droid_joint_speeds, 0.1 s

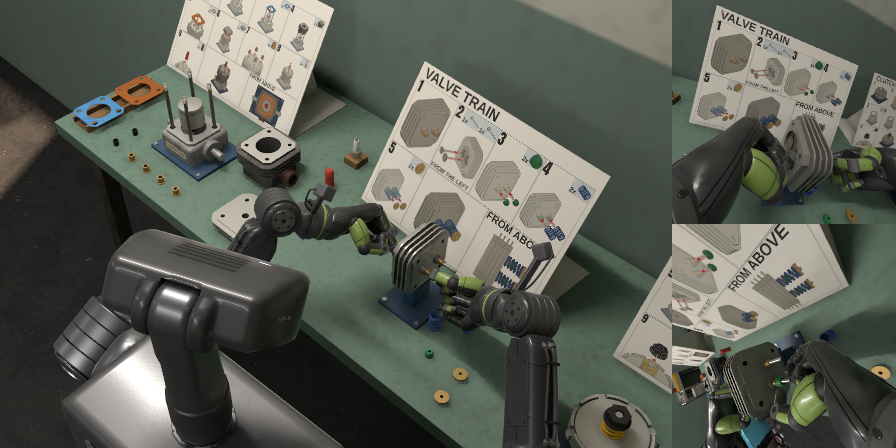R joints 46 15 -33 88 70 -75 107, 536 51 114, -13 99 -9, 51 -1 -86, 13, tips 18 27 106, 17 67 108, 6 43 76, -10 40 66, -21 39 59. L joints 25 17 -2 110 48 -75 48, 542 127 116, 13 -82 -56, -99 -16 1, 0, tips 21 -44 80, 19 -37 120, 6 -44 74, -10 -40 66, -22 -39 60. Torso joints 374. Base. Camera -231 -403 1127, 53 46 -71, 65 -76 0

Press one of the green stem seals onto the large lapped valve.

[-0.12, 0.02, 0.01, 0.19, -0.22, 0.11, 0.33, 0.87, 0.000, 0.000, 0.000, 0.000, 0.000, 0.000, 0.000, 0.000, 0.000, 0.000, 0.000, 0.000, 0.000, 0.000, 0.000, 0.00, 0.00, 0.00, 0.00, 0.00, 0.00, 0.00, 1.00, 0.000, 0.000, 0.000, 0.000, 0.000, 0.000, 0.000, 0.000, 0.000, 0.000, 0.000, 0.000, 0.000, 0.000, 0.000, 0.000, 0.000, 0.000, 0.00]
